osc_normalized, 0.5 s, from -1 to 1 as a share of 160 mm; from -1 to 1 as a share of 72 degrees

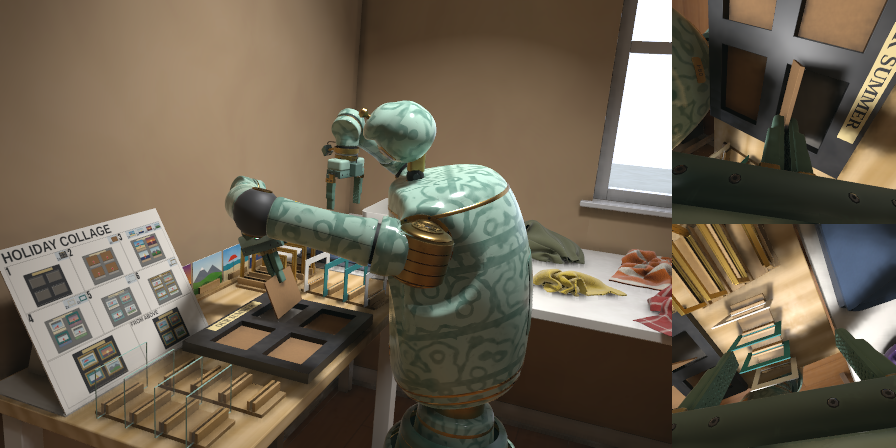R 324 -367 236, -1 0 -100, -50 -87 0, 110. L 436 -51 109, -40 6 -92, 88 -26 -40, 3. Base. Camera 151 1371 605, 11 -96 -24, -99 -12 6

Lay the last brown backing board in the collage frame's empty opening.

[0.000, 0.000, 0.000, 0.000, 0.000, 0.000, -1.00, -0.020, -0.059, -0.003, 0.001, 0.010, 0.006, 1.00, 0.000, 0.000, 0.000]
